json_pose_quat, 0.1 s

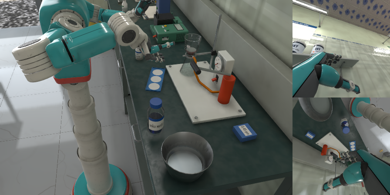R 304 -287 396, 98 12 -18, -21 43 -88, 63, tips 10 -8 81, 14 69 82, 3 70 83, -8 70 80, -19 69 68. L 333 83 385, 39 -92 7, -28 -19 -94, 63, tips 10 8 81, 14 -69 82, 3 -70 83, -8 -70 80, -19 -69 68. Camera 129 -867 741, 15 75 -65, 98 -20 0
{"right": {"position": [0.304, -0.287, 0.396], "rotation": [0.568, -0.439, 0.628, -0.299], "gripper": 0.063, "thumb": [0.010, -0.008, 0.081], "index": [0.014, 0.069, 0.082], "middle": [0.003, 0.070, 0.083], "ring": [-0.008, 0.070, 0.080], "little": [-0.019, 0.069, 0.068]}, "left": {"position": [0.333, 0.083, 0.385], "rotation": [0.021, -0.248, 0.634, -0.732], "gripper": 0.063, "thumb": [0.010, 0.008, 0.081], "index": [0.014, -0.069, 0.082], "middle": [0.003, -0.070, 0.083], "ring": [-0.008, -0.070, 0.080], "little": [-0.019, -0.069, 0.068]}}

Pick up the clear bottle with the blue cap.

{"right": {"position": [0.300, -0.285, 0.372], "rotation": [0.568, -0.345, 0.717, -0.210]}, "left": {"position": [0.337, 0.080, 0.384], "rotation": [0.116, -0.164, 0.648, -0.735]}}
